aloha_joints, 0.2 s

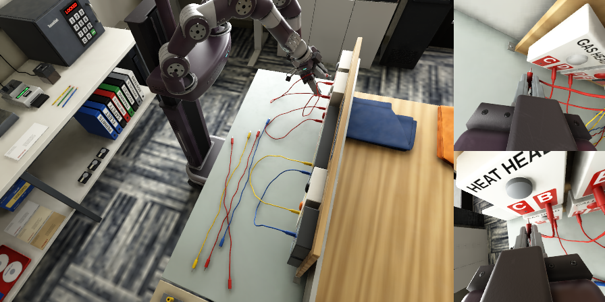R joints -35 42 21 82 62 -13 -25, 574 117 235, 64 21 -73, 0 -96 -28, 11. L joints 6 53 37 80 -40 -38 46, 572 155 84, 64 -33 -69, 0 -90 43, 11. Torso joints 867. Base. Camera 602 -826 1031, -29 47 -84, 92 37 -12
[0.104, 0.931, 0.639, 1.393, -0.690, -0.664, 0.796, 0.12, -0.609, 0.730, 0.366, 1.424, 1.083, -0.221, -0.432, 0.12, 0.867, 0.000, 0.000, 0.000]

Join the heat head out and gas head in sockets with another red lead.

[0.098, 0.937, 0.634, 1.385, -0.690, -0.658, 0.802, 0.00, -0.609, 0.730, 0.366, 1.424, 1.083, -0.221, -0.433, 0.00, 0.867, 0.000, 0.000, 0.000]
